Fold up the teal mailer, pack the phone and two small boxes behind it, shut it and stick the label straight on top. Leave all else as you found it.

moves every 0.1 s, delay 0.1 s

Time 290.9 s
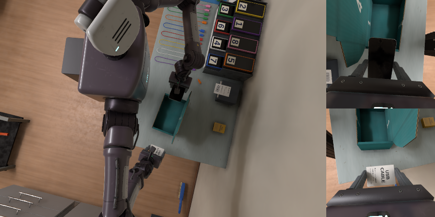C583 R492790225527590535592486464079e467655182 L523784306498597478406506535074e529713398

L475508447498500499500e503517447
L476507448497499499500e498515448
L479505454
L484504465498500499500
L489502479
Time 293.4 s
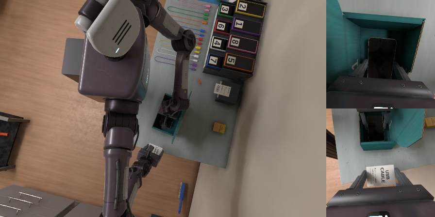C583 R491791226527590535592486464079e467655182 L510811274502600491407505535074e525724353

hold
hold
hold
hold
hold
R500499504 L499498501
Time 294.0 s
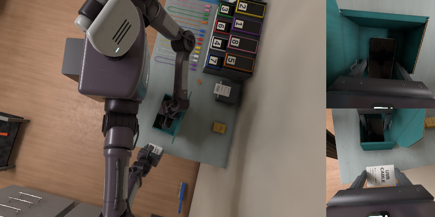C583 R491791226527590535592486464079e467655182 L510811274502600492406505535081e525725352

R505500517503500502500 L498488502497500500500
R511501531506500505500 L498476502494500500500
R516502543507500507500 L498467502492500500500
R519502550508500508500 L498462504491500501495e511493522
R519501551506500507500 L502464513490500501500
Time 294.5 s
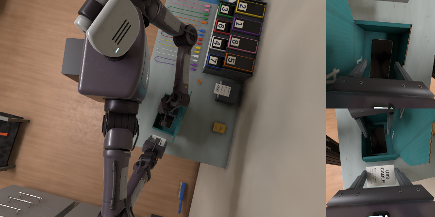C583 R497792241520588543593497463079e465662181 L509800274502598482406508534081e527724358

R518499551504500504500 L507470525491500501485
R517497551500500500500 L513483537492501502500
R517495551497500498500 L518494546494501503482
R517494551495500496500 L520499550495500503500
R516494547493500494500e501551517 L520499550495500503490
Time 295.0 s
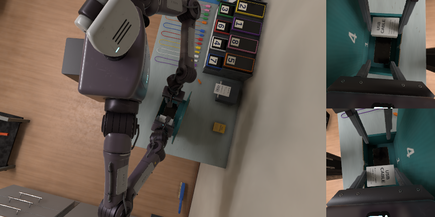C583 R507791269518588545593500463079e460686183 L516789292498595468406509534056e530718385

R513494539494500494500 L520499549495500503500
R509496529496500496500 L519499548495501502491
R504498515498500498500 L518499545495501502500
R500499504 L517499541495500502496
L513499533496500502500e485480526
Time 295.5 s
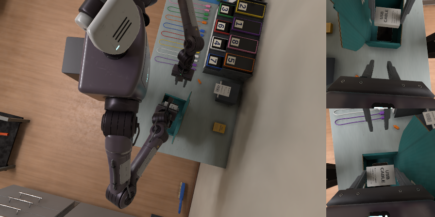C583 R513789284524589538593491463079e461707191 L528788318493591459406508534033e521706416

L509499524e491485516
L505500513e496492507
L501500504500500500500
R499500500
hold
hold
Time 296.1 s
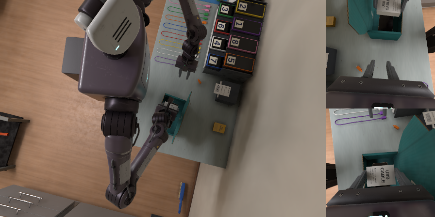C583 R513789284524589538593491463079e461706191 L531788327492590457406508534033e515700424

hold
hold
L500500499
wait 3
R500511500
R500524500500500501500
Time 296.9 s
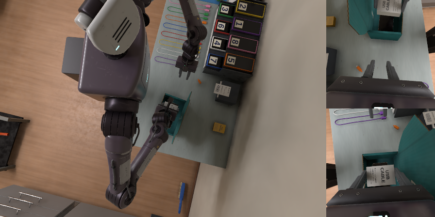C583 R513789284524589538593491463079e461706191 L531788327492590457406508534033e516700424

R501532500
R501535499501500501500
R501530499501500502500
R500522499500500501508
R500511500
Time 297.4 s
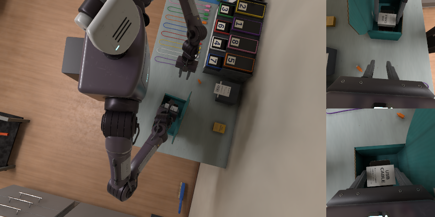C583 R514805284522590539593494463079e460714196 L531788327492590457406508533033e516700424

R499503500500500500500
R499499500
hold
hold
hold
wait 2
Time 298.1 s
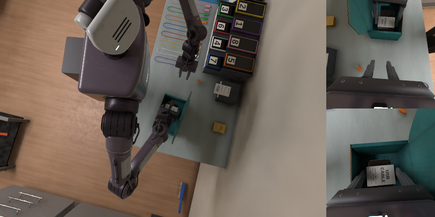C583 R514808284521590539593494463087e460715197 L531788327492590457406508533033e516700424

hold
R500499500
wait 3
R498489500
R497478500500500499500
R497470501499500498500
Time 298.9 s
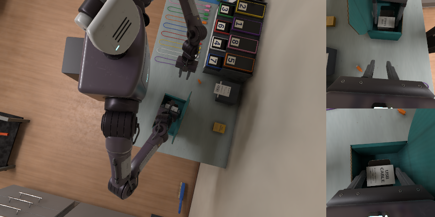C583 R514806284521590539593494463087e460714196 L531788327492590457406508533033e516700424

R495467499
R490469485497500500500
R485476469495500500504
R480488455494500501500 L499499500
R477498446493500502507
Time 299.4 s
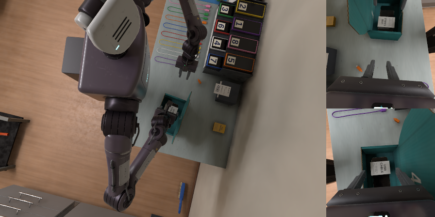C583 R510790277523591534593490464087e460701188 L531788327492590457406508533033e516700424

R476502442492500502500
R476502443492500502500
R478502443492500502500
R482502443493500501504
R499502445495500498500
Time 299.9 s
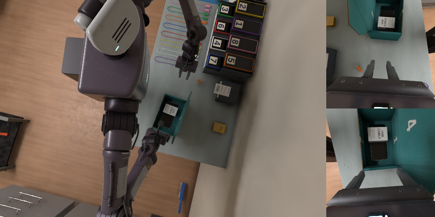C583 R498790246519596521593489465094e463670181 L531788327492590457406508533033e516700424

R519501449497499494500
R538500459500498490500
R551500469503497488500
R557499478504497488500
R558499486504498489500
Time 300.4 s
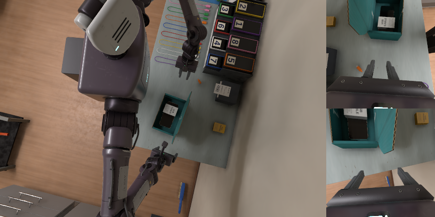C583 R511791220531593519592476468098e465660181 L531788327492590457406508533033e516700424

R557501501504498492500
R556503515503497495500
R551504528503498499500
R545505537503498502500
R543506541502498503500e518561516
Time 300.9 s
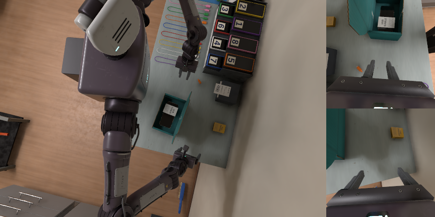C583 R543793223541587528590468470098e463681182 L531788327492590457406508534033e516700424

R542506542502498503500
R542506543503498503500
R541506542503498504500
R539505541502498504500
R537505538502498503500
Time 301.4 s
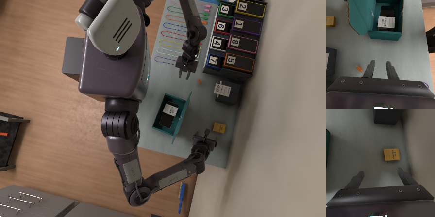C583 R567797246534588534593475472098e478711194 L531788327492590457406508533033e516700424

R529504530502498502500
R520502522
R510501511501500500500
hold
R498499499500500500500
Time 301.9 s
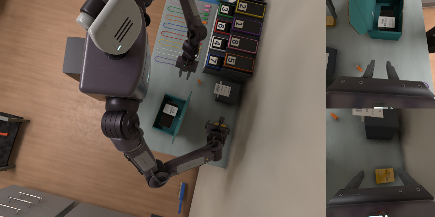C583 R582799261530588538594479474098e494719206 L532788327492590457406508533033e515700424

hold
R500500499500500501500
R502505498501500504500
R504511498502500507500
R505517497502500510500
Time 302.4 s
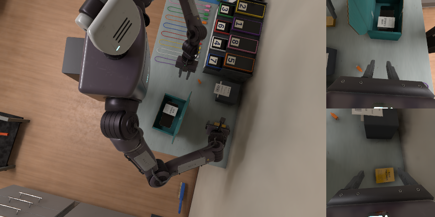C583 R582800260527588539595482474098e496719207 L531788327492590457406508533033e515700424

R505521496502500511500
R503520498502500507500
R500517500
R497509500
R497502499
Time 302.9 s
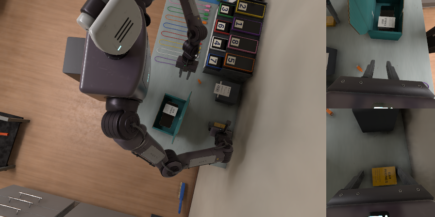C583 R585811259514590542596497474098e507720217 L532788327492590457406508533033e515700424

hold
R499499500500500501468
hold
hold
hold
